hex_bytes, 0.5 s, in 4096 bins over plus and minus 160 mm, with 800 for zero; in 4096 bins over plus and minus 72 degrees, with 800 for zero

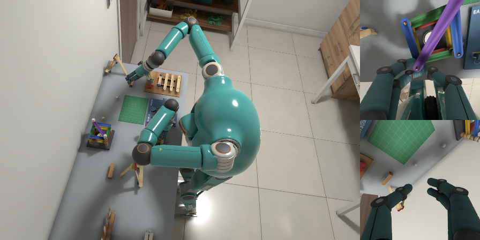R -100 1211 1097, -54 84 8, -63 -34 -69, 30, tips 0 -24 145, 12 23 146, -12 22 146. L 95 1315 814, -6 99 -10, 27 11 96, 3, tips 0 11 144, 12 -16 147, -12 -2 144. Base. Camera 1421, 11 81 57, 99 -14 0

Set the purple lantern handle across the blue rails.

7D9806989845853800C308008008008008008008008008008157B56F78008017F8B9680089A81B80076180C8006C381D800800800
